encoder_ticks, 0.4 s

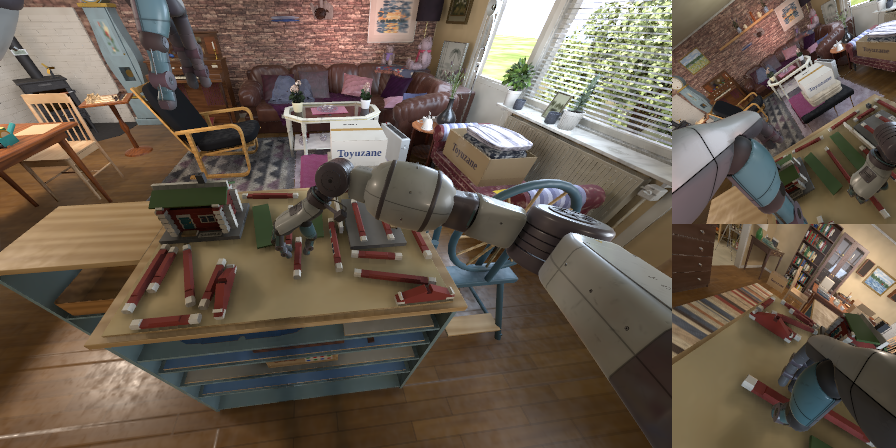R joints 94 33 -76 100 90 -62 -30, 666 56 912, 0 0 -100, 0 100 0, 30, tips 22 33 154, 30 83 155, 6 83 155. L joints 113 44 -45 113 68 -113 53, 670 192 1330, 0 0 -100, -100 0 0, 119, tips 22 14 152, 30 -130 154, 6 -130 154. Torso joints 452. Base. Head -6 42. Camera 213 -9 1415, 74 -8 -67, -11 -99 0
3119,2420,1188,3184,3069,1341,1711,30,22,33,154,30,83,155,6,83,155,3332,2544,1537,3330,2825,761,2654,119,22,14,152,30,-130,154,6,-130,154,452,0,0,2048,1979,2527

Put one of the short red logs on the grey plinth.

3107,2418,1183,3175,3061,1351,1701,31,23,33,153,30,83,154,6,84,154,3334,2543,1538,3330,2825,760,2654,119,22,14,152,30,-130,154,6,-130,154,451,0,0,2048,1979,2527
